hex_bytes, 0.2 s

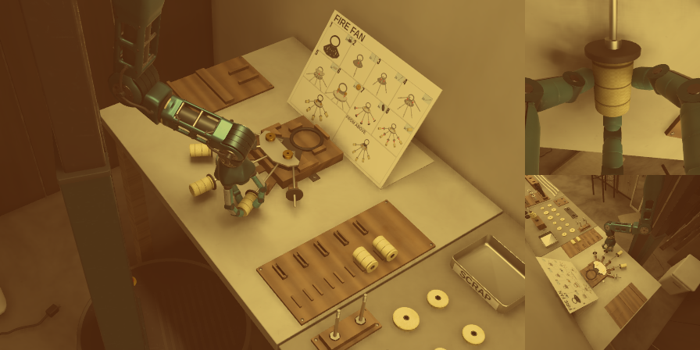R -26 1278 1154, 22 97 -11, 50 -21 -84, 34, tips 0 -25 152, 22 13 152, -22 13 152. Base. Camera 1324, 1 71 70, 100 -1 0

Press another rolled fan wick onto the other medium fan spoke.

7F9803800800800800DE78008008008008007F3800800800800800800
